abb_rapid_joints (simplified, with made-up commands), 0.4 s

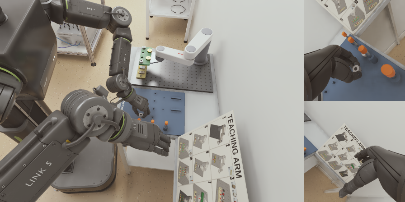R joints 140 80 -121 129 79 -74 50, 443 -301 354, 0 0 -100, 100 0 0, 81, tips 13 -10 103, 18 89 104, 3 90 105, -11 90 102, -24 88 86. L joints 69 20 -109 109 22 -69 90, 431 -33 41, 1 0 -100, -94 33 -1, 11, tips 13 -27 104, 20 -51 105, 6 -51 105, -8 -33 51, -17 -33 46. Torso joints 769. Base. Camera 439 -487 807, 5 57 -82, 100 -5 2
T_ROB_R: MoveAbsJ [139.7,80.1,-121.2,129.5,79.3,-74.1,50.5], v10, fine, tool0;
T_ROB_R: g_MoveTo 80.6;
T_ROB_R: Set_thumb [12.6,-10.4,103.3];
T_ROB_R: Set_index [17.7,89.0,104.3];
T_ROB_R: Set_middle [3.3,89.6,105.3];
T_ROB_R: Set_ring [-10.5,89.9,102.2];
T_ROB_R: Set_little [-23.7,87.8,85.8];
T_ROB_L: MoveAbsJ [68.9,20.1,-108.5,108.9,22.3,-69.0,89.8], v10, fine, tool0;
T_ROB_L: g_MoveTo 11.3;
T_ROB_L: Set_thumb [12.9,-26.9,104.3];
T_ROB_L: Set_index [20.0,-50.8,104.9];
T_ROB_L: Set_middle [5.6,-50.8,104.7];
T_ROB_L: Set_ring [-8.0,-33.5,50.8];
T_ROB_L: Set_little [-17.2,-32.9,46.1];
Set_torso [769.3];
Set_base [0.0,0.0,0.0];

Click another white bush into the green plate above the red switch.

T_ROB_R: MoveAbsJ [139.7,80.1,-121.3,129.5,79.2,-74.0,50.4], v10, fine, tool0;
T_ROB_R: Set_thumb [12.5,-10.3,103.3];
T_ROB_L: MoveAbsJ [80.2,38.8,-110.4,123.0,29.8,-58.4,76.9], v200, fine, tool0;
T_ROB_L: g_MoveTo 0.0;
T_ROB_L: Set_thumb [13.8,-37.9,101.0];
T_ROB_L: Set_index [18.9,-45.4,103.3];
T_ROB_L: Set_middle [4.6,-44.9,102.7];
T_ROB_L: Set_ring [-8.0,-33.9,48.6];
T_ROB_L: Set_little [-17.5,-34.0,43.9];
Set_base [0.1,0.0,0.0];
